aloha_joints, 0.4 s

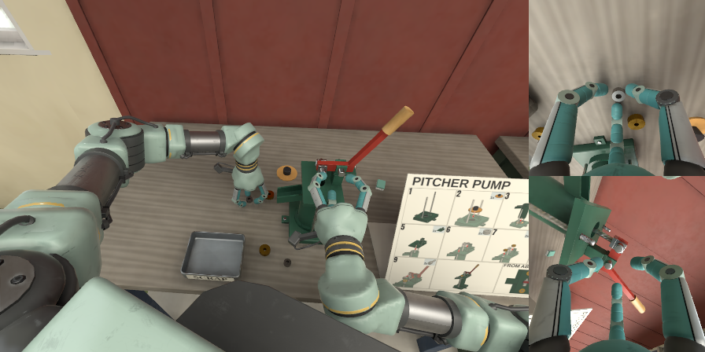R joints 51 16 -92 130 6 -112 113, 475 56 255, 94 33 -12, 11 4 99, 46, tips 0 -31 147, 27 16 147, -27 16 147. L joints 65 44 -89 83 -131 86 57, 519 295 15, 0 0 -100, 76 65 0, 30, tips 0 23 146, 20 -11 146, -20 -11 146. Torso joints 459. Base. Head 26 48. Camera 96 36 673, 60 29 -75, 44 -90 0
[1.138, 0.760, -1.547, 1.442, -2.292, 1.497, 0.990, 0.21, 0.000, 0.023, 0.146, 0.020, -0.011, 0.146, -0.020, -0.011, 0.146, 0.893, 0.283, -1.602, 2.261, 0.096, -1.949, 1.975, 0.32, 0.000, -0.031, 0.147, 0.027, 0.016, 0.147, -0.027, 0.016, 0.147, 0.459, 0.000, 0.000, 0.000, 0.454, 0.837]

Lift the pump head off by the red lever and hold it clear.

[1.136, 0.758, -1.547, 1.438, -2.291, 1.495, 0.988, 0.25, 0.000, 0.027, 0.147, 0.022, -0.013, 0.147, -0.022, -0.013, 0.147, 0.969, 0.259, -1.604, 2.123, 0.105, -1.826, 1.995, 0.32, 0.000, -0.031, 0.147, 0.026, 0.015, 0.147, -0.027, 0.015, 0.146, 0.460, 0.000, 0.000, 0.000, 0.454, 0.837]
